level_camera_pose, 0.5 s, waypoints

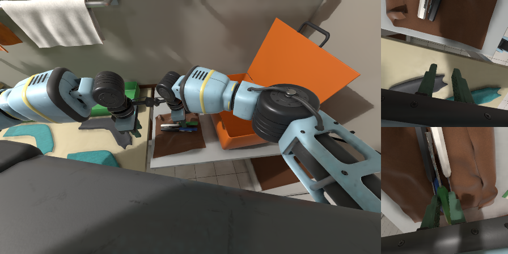R -30 480 332, 17 99 0, -4 1 100, 17. L -209 434 261, 0 100 0, 13 0 -99, 29. Base. Head 9 57. Camera 1307, 0 84 54, 100 0 0
R493620333517599500496501600017 L448608315500600500513500401029 B500500500 E500500

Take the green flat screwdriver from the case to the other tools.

R493623334518598500496500600008
